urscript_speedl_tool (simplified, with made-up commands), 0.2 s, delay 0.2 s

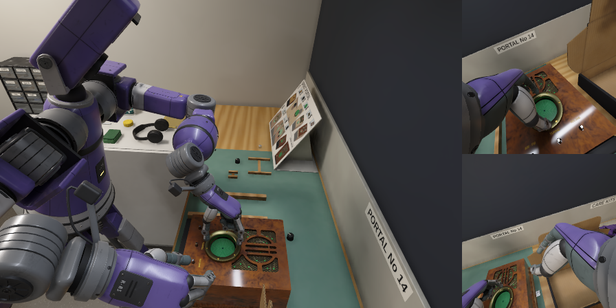R -46 388 233, 39 71 59, 83 1 -56, 17, tips 15 24 125, 15 69 126, 6 44 74, -10 40 66. L -9 571 427, -4 96 -27, -99 0 15, 46, tips 15 -5 125, 15 -88 126, 6 -43 74, -10 -40 66. Base. Camera 1641, 1 58 81, 100 -2 0

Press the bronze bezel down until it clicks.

right: speedl(in_tool([0.000, 0.000, 0.000, 0.00, 0.00, 0.00]), a=5)
right: rq_move(209)
right: set_thumb([0.000, 0.000, 0.000])
right: set_index([0.000, 0.000, 0.000])
right: set_middle([0.000, 0.000, 0.000])
right: set_ring([0.000, 0.000, 0.000])
left: speedl(in_tool([-0.009, 0.002, 0.030, 0.00, 0.00, 0.00]), a=5)
left: rq_move(133)
left: set_thumb([0.000, 0.000, 0.000])
left: set_index([0.000, 0.000, 0.000])
left: set_middle([0.000, 0.000, 0.000])
left: set_ring([0.000, 0.000, 0.000])
set_base([0.000, 0.000, 0.00])
